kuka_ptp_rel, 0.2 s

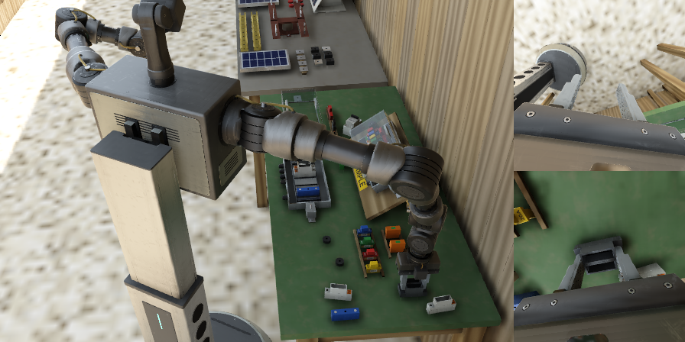R joints 70 89 -135 90 -26 0 -117, 188 -669 33, 0 0 -100, 47 -88 0, 49. L joints 98 55 -114 128 -74 -7 63, 395 350 226, 0 0 -100, 99 -13 0, 59. Torso joints 922. Base. Camera -870 -778 1329, 66 38 -65, 46 -89 -5

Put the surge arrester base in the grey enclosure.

R: PTP_REL {A1 0.98, A2 1.23, A3 1.02, A4 1.06, A5 -1.97, A6 -0.54, A7 -0.69}
R: GRIP(38.6)
L: PTP_REL {A1 -0.01, A2 0.05, A3 -0.01, A4 0.06, A5 0.01, A6 -0.04, A7 0.01}
